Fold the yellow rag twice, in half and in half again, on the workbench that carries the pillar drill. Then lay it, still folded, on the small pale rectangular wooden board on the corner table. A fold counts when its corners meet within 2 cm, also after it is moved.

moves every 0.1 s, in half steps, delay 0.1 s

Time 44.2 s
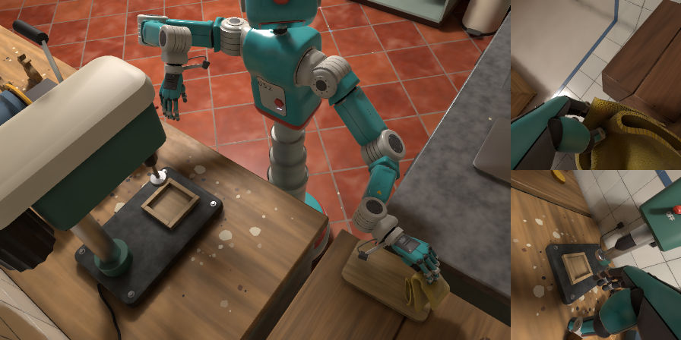C555 R443672419500600500474500403051t509501582i514562583m503561582r492562581l482561571e421657480 L572696317550564442458576549004t507473581i515459583m503458584r491463582l482464572e566694397

L484520522
L482520522500500502500
L482520524502500502500
L482518524504500504500
L482518524504500504500
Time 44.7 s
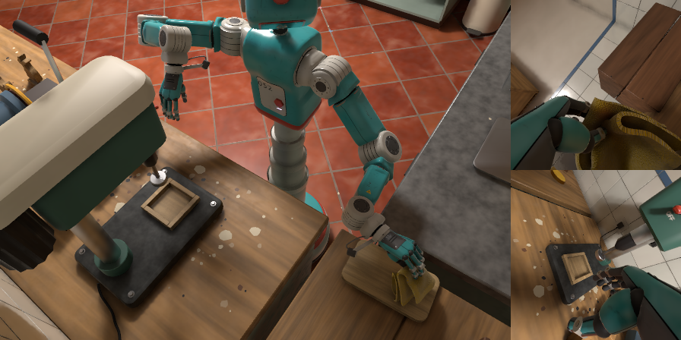C555 R443672419500600500474500403051t509501582i514562583m503561582r492562581l482561571e421657480 L567701322550565442458576549004t507473581i515459583m503458584r491463582l482464572e565698400

L482520522506500506500
L484522522506500506500e496506504
L484524520508500506500
L484524520508500506500
L484526520508500508500
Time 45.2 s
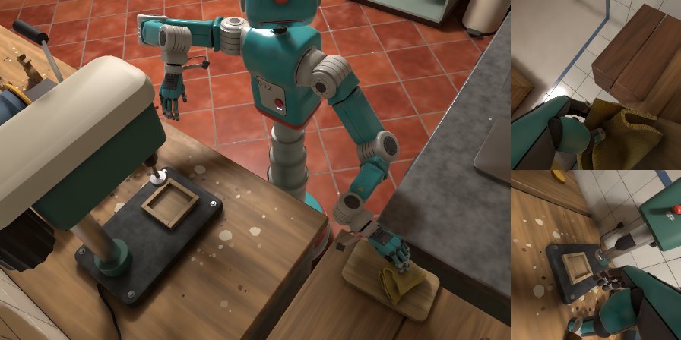C555 R443672419500600500474500403051t509501582i514562583m503561582r492562581l482561571e421657480 L562708327546570446454571553005t507473581i515460583m503458584r491463582l482464572e565700403

L484526520510500508500
L486526520510500508500
L486524518510500508500
L488522516508500508500
L488518514506500506500
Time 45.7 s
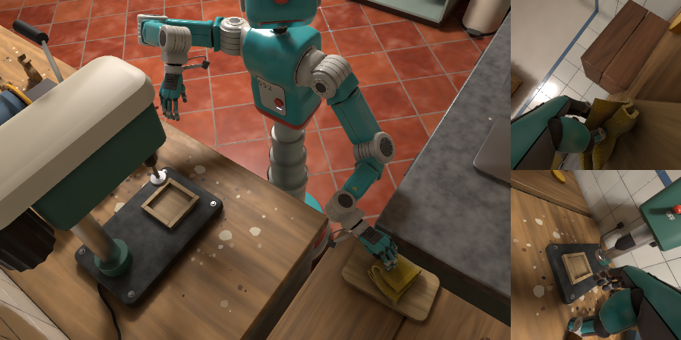C555 R442672419500600500474500403051t509501582i514562583m503561582r492562581l482561571e421657480 L558716332541578453449562559005t507474581i515460583m503458583r491463581l482464572e563704405

L494510510504500504500
L498502506
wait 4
L502498502
hold
L502498502
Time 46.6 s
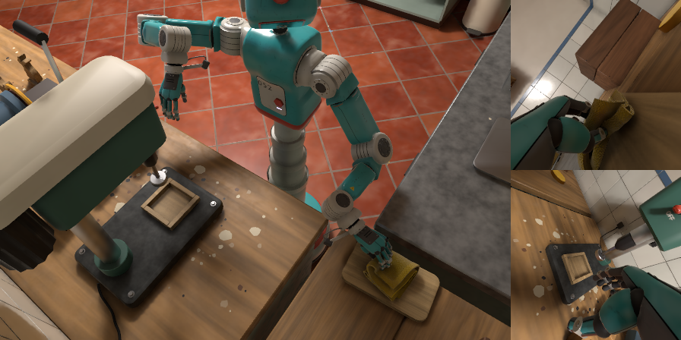C555 R442672419500600500474500403051t509501582i514562583m503561582r492562581l482561571e421657480 L557718333539581455447559561005t507474581i515460583m503458583r491463581l482464572e563704406

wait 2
Lt505484493i499511496m500507497r501502499
Lt504494497i499505498m500503498r500498499l499495500
L500500504502498500500t503507501i499496500m500497499r501493499l500492500
L498500506t503509501i499495500r500492499l500490500
L496498506500500500500t503514501i499490500m500492500r501488499l500489500
L496496508t502509500i500494500m500496500r500494500l500493500
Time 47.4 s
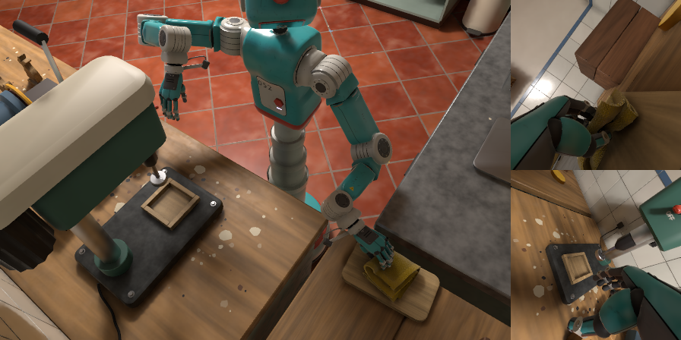C555 R442672419500600500474500403051t509501582i514562583m503561582r492562581l482561571e421657480 L556718333539581456447559561015t509481582i514456583m503455582r492456580l482455572e562704406

L496496508t500508500i500493500m500493500r500493500l500493500
L496496508m500496500l500495500
L496496508t500505500i500495500m500494500r500494500l501495500
L496496508t500504500i500496500m500495500r500495500l500495500
L496494508t500505500i500495500m500495500r500495500l500495500
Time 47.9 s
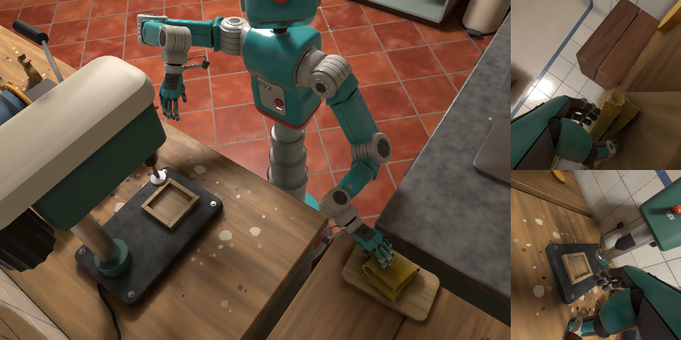C555 R442672419500600500474500403051t509501582i514562583m503561582r492562581l482561571e421657480 L555717335539581456447559561037t510492582i514446583m503445583r492445580l482444572e562705406

L496490508t500505500i500495500m500495500r500496500l500496499
L496482508t500504500r500496500l500497499
L496472510t500505500i500496500m500495500r500495500l500496499
L494462512i500497500
L492454512502500502500t500505500i500495500m500495500r500495500l500495498e504488484
